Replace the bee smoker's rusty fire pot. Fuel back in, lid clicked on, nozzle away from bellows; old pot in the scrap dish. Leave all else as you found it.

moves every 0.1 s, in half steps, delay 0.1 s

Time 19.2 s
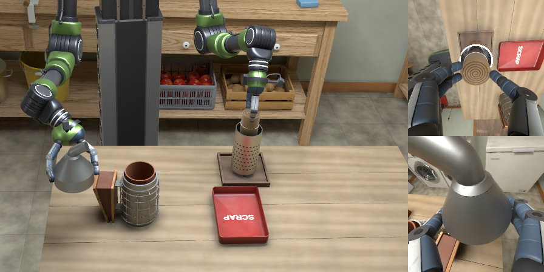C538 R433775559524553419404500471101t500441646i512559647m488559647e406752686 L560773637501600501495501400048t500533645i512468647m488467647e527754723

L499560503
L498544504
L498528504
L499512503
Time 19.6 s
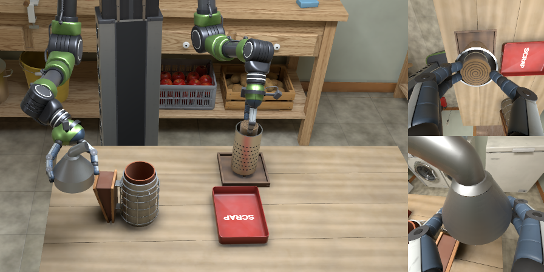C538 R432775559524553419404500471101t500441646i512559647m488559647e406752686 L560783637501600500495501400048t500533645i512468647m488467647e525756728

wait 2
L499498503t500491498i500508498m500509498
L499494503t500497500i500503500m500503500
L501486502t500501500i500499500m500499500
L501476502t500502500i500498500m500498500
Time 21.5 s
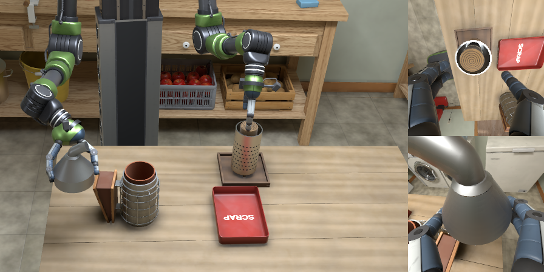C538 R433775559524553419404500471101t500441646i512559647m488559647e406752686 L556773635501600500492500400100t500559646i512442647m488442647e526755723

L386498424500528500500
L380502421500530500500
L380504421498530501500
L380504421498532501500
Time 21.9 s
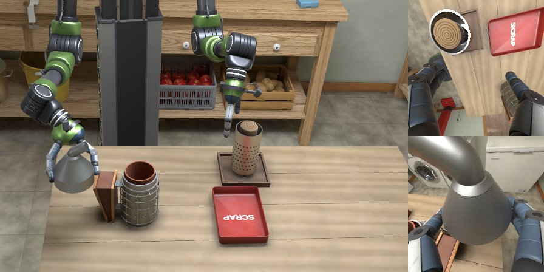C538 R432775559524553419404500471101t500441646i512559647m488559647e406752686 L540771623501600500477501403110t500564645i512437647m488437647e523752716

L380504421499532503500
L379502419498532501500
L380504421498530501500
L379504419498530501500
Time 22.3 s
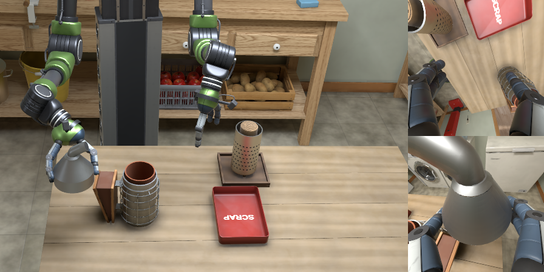C538 R432775559524553419404500471101t500441646i512559647m488559647e406752686 L521772610501600501461501408110t500564645i512437647m488437646e519749706

L380504421499530503500
L380502421499532503500
L380502421498532501500
L380504421498532501500
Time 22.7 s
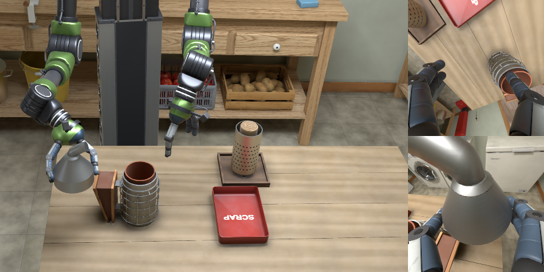C538 R432775559524553419404500471101t500441646i512559647m488559647e406752686 L502773597501600501446501416110t500564645i512437647m488437646e513742694

L383506424498530501500
L393510429498528501500
L418516448498520501500
L445522464498514501500
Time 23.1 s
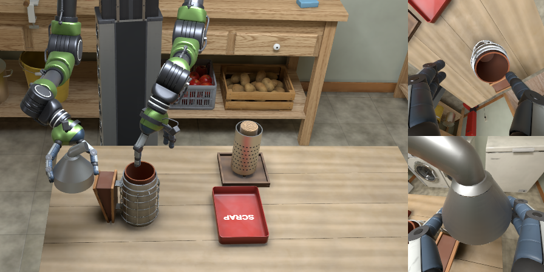C538 R432775559524553419404500471101t500441646i512559647m488559647e406752686 L483775584501600501432501426110t500564645i512437647m488437646e506731682

L472518484
hold
hold
hold
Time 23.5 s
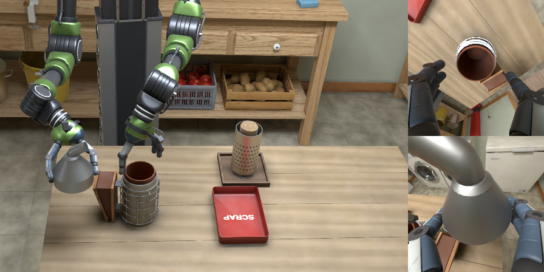C538 R432775559524553419404500471101t500441646i512559647m488559647e406752686 L476778579501600501428501430110t500564645i512437647m488437646e502725677

L502498503498500501500
hold
hold
L502518503t500495500i500503499m500505500
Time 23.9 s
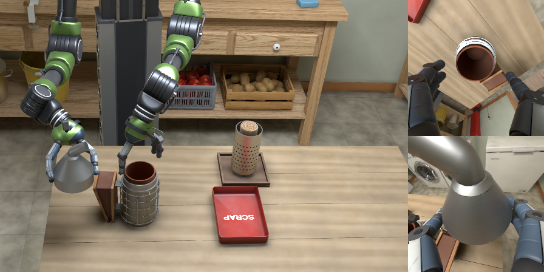C538 R432775559524553419404500471101t500441646i512559647m488559647e406752686 L476778579501600500428500431110t500564645i512437647m488437646e503725677

L505536504t500494500
L506550506501500502500i500504500m500505500
L506550506t500494500i500505500m500505500
L503534505t500494500i500506500m500506500
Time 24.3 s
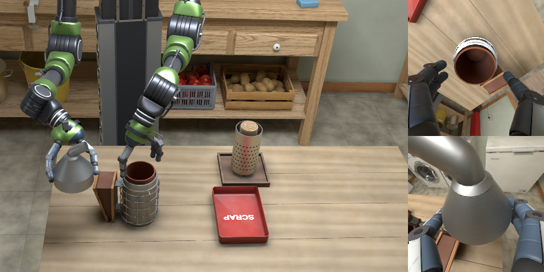C538 R432775559524553419404500471101t500441646i512559647m488559647e406752686 L476782579500600500428500431101t500559645i512440646m488441646e503725677

L502518503t500494500m500506500
Lt500494500i500505500m500506500
Lt500494500i500506500m500506500
Lt500494500m500506500
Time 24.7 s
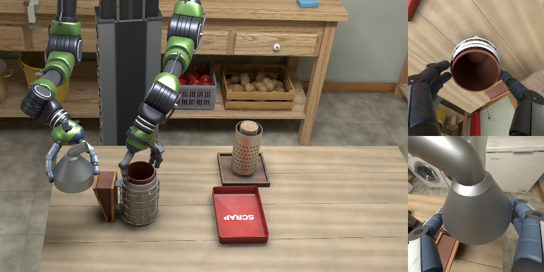C538 R432775559524553419404500471101t500441646i512559647m488559647e406752686 L476787579500600500428500431088t500553645i512446646m488448646e503725677

Lt500499500i500505500m500501500
Li500506500
Lt500489500i500508500m500509500
Lt500476498i500515500m500517500
Lt500467495i500522499m500524499
Lt500469495
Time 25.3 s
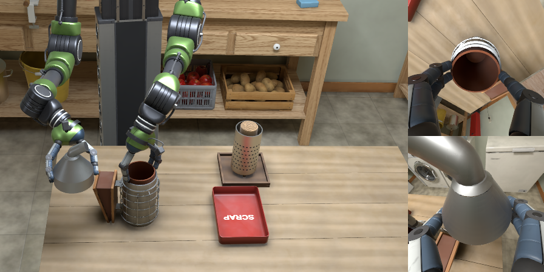C538 R432775559524553419404500471101t500441646i512559647m488559647e406752686 L476787579500600500428500431081t500550645i512451646m488451646e503725677

L502496503t500470495i500525498m500526498
L502486503
L502470503
L502442503
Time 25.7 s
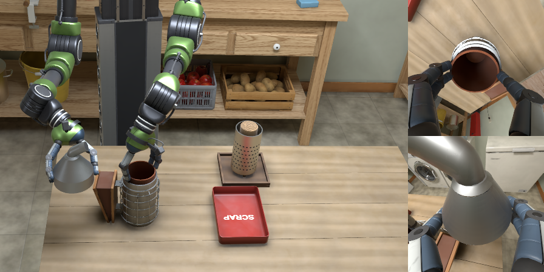C538 R432775559524553419404500471101t500441646i512559647m488559647e406752686 L476787579500600500428500431079t500547645i512451646m488450646e503725677

L500414504
L500386504
L500366504
L502354503
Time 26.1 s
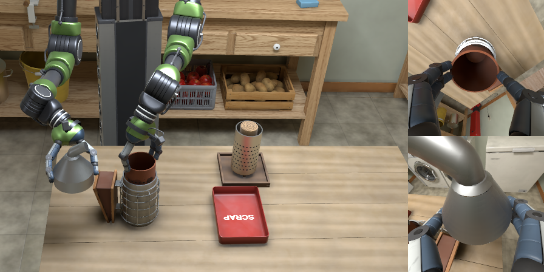C538 R432775559524553419404500471101t500441646i512559647m488559647e406752686 L476776579500600500428500431079t500547645i512451646m488450647e503725677

L502350503500500500500
L505352504
L512360505
L532388505
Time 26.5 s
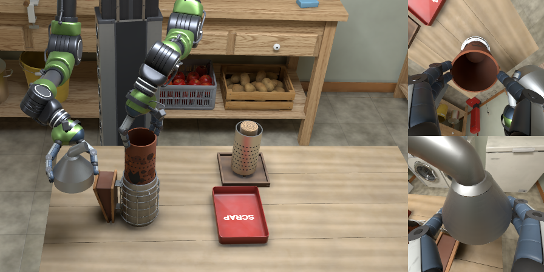C538 R432775559525553419404500471101t500441646i512559647m488559647e406752686 L476753579500600500428499431079t500547645i512451646m488450647e502721674

L560420505
L595460506
L621486507500498500500
L639512506
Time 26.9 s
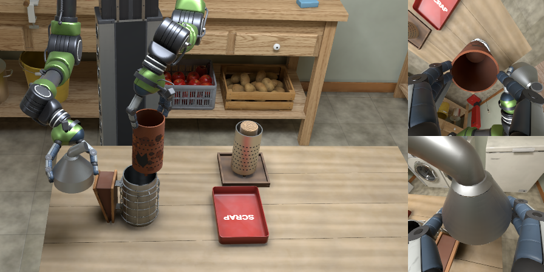C538 R432775559525553419404500471101t500441646i512559647m488559647e406752686 L483739579500600500428500431079t500547645i512451646m488450647e506717671

L645526508
L645540508500498500500
L640548508
L637556507500496500500
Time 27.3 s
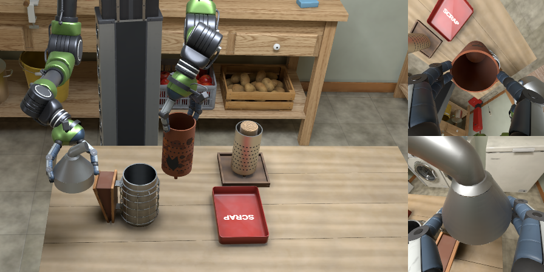C538 R432775559525553419404500471101t500441646i512559647m488559647e406752686 L505742580500600500429500430079t500547645i512451646m488450647e516720672

L635560507
L635564507
L635566507
L632566506499498498500
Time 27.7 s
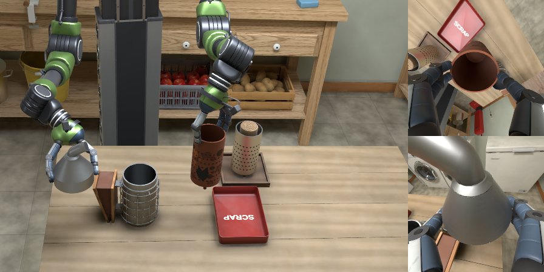C538 R432775559525553419404500471101t500441646i512559647m488559647e406752686 L524750580500600500430500429079t500547645i512451646m488450647e526722675

L627568506
L610574507
L589580507500498500500
L559576506
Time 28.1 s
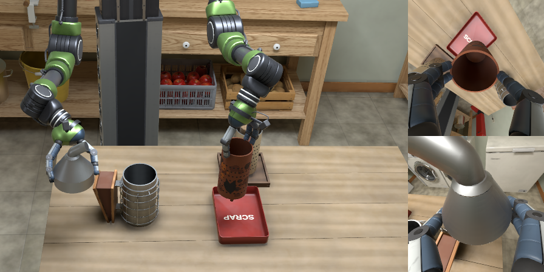C538 R432775559524553419404500471101t500441646i512559647m488559647e406752686 L547763580500600500430500428079t500547645i512451646m488450647e535721676

L532566505
L515544506
hold
hold
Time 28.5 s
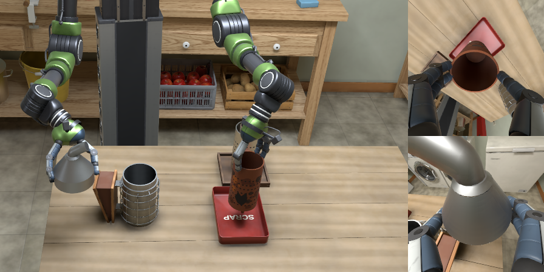C538 R433775559524553419404500471101t500441646i512559647m488559647e406752686 L554774581499600500431500428079t500547645i512451646m488450647e539720676

hold
hold
L499516503
L499536503502500499500
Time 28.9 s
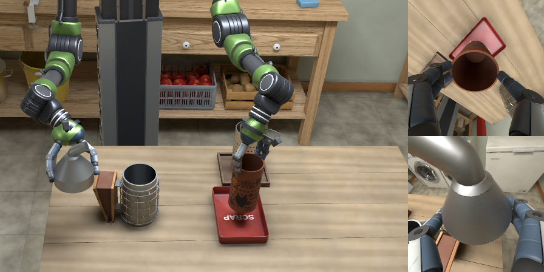C538 R432775559524553419404500471101t500441646i512559647m488559647e406752686 L554775581500600500431500428079t500547645i512451646m488450647e539720676

L499552503
L499554503
L498548504
L498538505
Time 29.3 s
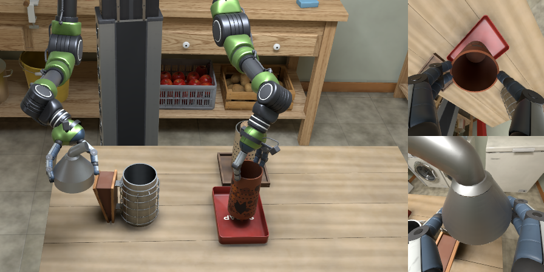C538 R432775559524553419404500471101t500441646i512559647m488559647e406752686 L554783581500600501431501428079t500547645i512451646m488450647e539719675

L498524505499500498500
hold
hold
hold
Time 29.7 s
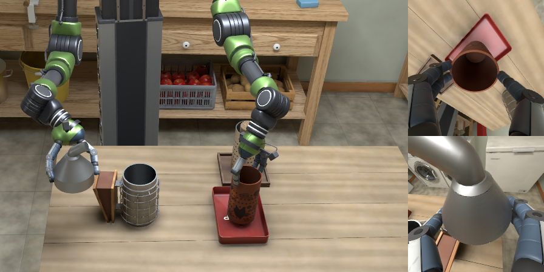C538 R432775559524553419404500471101t500441646i512559647m488559647e406752686 L554787581501600501431501428079t500547645i512451646m488450646e539718675

L500498504t500478498i500519499m500520499
L500492504t500492500i500506500m500507500
L500474504t500501500i500499500m500499500
L500450504t500502500i500498500m500498500
L500422509500498500500t500503500i500497500m500497500
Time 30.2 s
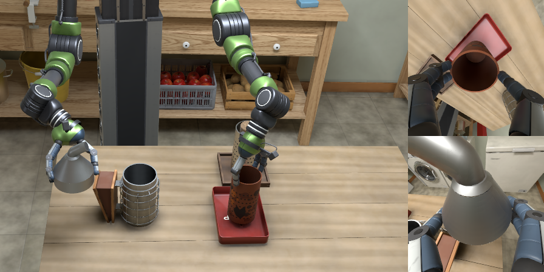C538 R432775559524553419404500471101t500441646i512559647m488559647e406752686 L554787581501600501431501428081t500548645i512450646m488449646e539719675

L501406522500494500500t500504500i500496500m500496500
L504418551500484500500t500513500i500489500m500488500
L507444581500472500500t500514500i500489500
L509472610501462502500i500492500m500493500
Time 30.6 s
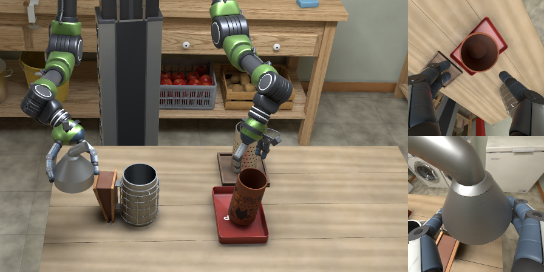C538 R432775559524553419404500471101t500441646i512559647m488559647e406752686 L555774583501600500433501426092t500554645i512445647m488444647e538723679

L513490628501454502500
L514500639500450500500t500501500
L515504643500448500500
L514506646500448500500
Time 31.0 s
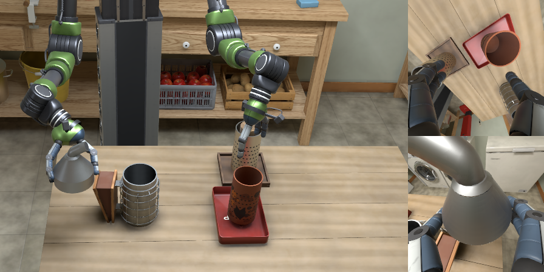C538 R432775559525553419404500471101t500441646i512559647m488559647e406752686 L556771601500600500451500413110t500564645i512437647m488437647e535739694

L515506645500448500500
L513510640500450500500
L514514630500454500500
L510522602503464501500
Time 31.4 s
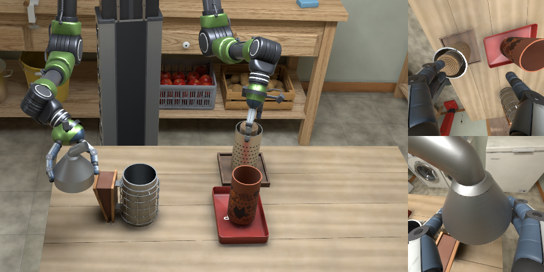C538 R432775559525553419404500471101t500441646i512559647m488559647e406752686 L559772623500600499477499403110t500564645i512437647m488437647e530751713

L506526572503474501500
L505520541
L502512520
hold
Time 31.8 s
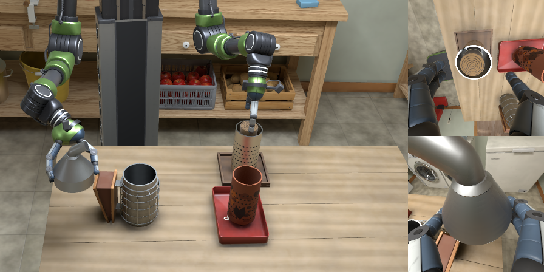C538 R432775559524553419404500471101t500441646i512559647m488559647e406752686 L560775636500600500494500400110t500564645i512437647m488437647e526755725

hold
hold
hold
L499512503t500494501i500505500m500505500
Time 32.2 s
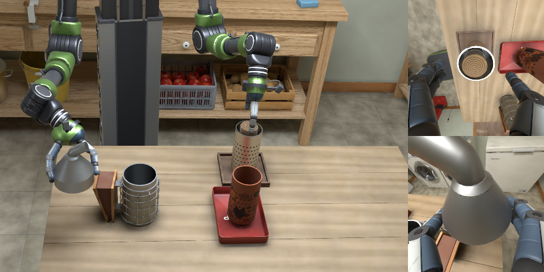C538 R432775559524553419404500471101t500441646i512559647m488559647e406752686 L560776637500600500495500400110t500564645i512437647m488437647e526755726

L499524503
L499540503t500494500i500505500m500505500
L499546503t500495500i500505500m500505500
L500546504t500496500i500505500m500505500
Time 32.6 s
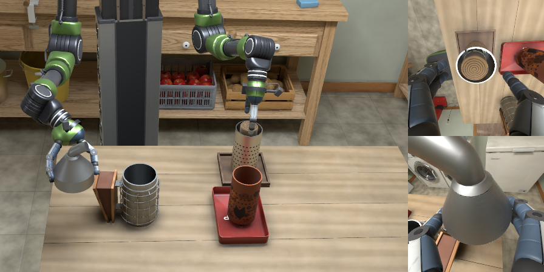C538 R432775559524553419404500471101t500441646i512559647m488559647e406752686 L560780637500600500495500400099t500558646i512442647m488442647e525756727

L500538504t500495500i500505500m500505500
L499524503497500499500t500495500i500505500m500505500
L499512503t500495500i500505500m500505500
Lt500495500i500505500m500505500
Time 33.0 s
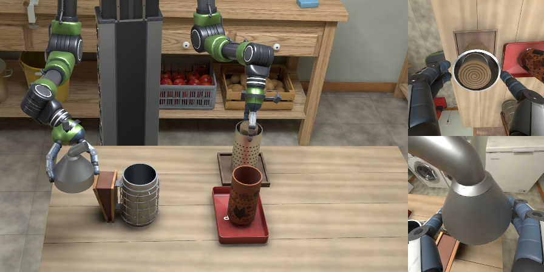C538 R432775559524553419404500471101t500441646i512559647m488559647e406752686 L560786637500600500495500400088t500553646i512448647m488448647e524756729

Lt500499500i500505500m500505500
Lt500501500i500505500m500505500
Lt500494500i500504500m500504500
Lt500482499i500511500m500511500
Rt500527500i500474501m500473501 Lt500470496i500518499m500518499
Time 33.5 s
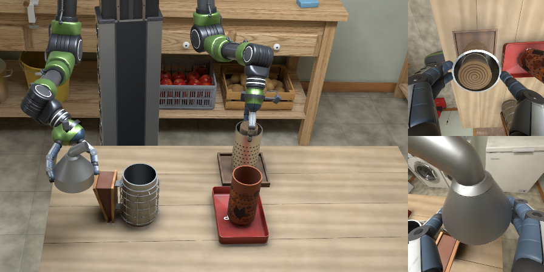C538 R432775559524553419404500471101t500441646i512559647m488559647e406752686 L560786637500600499495499400083t500552645i512452646m488452646e524756729

Lt500469495i500522498m500522498
Lt500469496i500525498m500525498
Lt500470496
hold
L501486502
L499472503
L495444498
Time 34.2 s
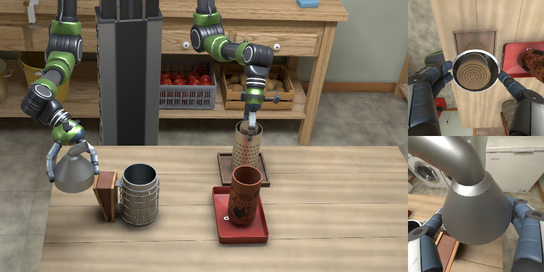C538 R432775559524553419404500471101t500441646i512559647m488559647e406752686 L560786637500600500495500400079t500548645i512452646m488452646e524756729

L488418495500502500500
L472394484500508500500
L456380472500512500500
L443374464500514500500
